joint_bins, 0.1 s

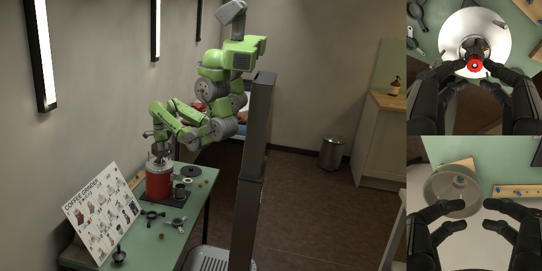R joints 12 -17 33 90 148 110 42, 473 -270 920, 26 0 -97, 0 100 0, 24, tips 18 -20 130, 18 20 131, -18 20 131, -18 -20 131. L joints -30 -26 67 66 131 143 -84, 369 -3 980, -12 -7 -99, 50 -86 0, 25, tips 19 21 147, 18 -21 147, -18 -17 145, -18 17 145. Torso joints 845. Base. Camera -216 1537 1811, 21 -89 -40, -96 -26 7

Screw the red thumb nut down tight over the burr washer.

128 128 128 128 128 128 128 48 128 128 128 128 128 128 128 128 128 128 128 128 128 132 116 141 131 125 172 51 128 128 128 128 128 128 128 128 128 128 128 128 128 128 128 128
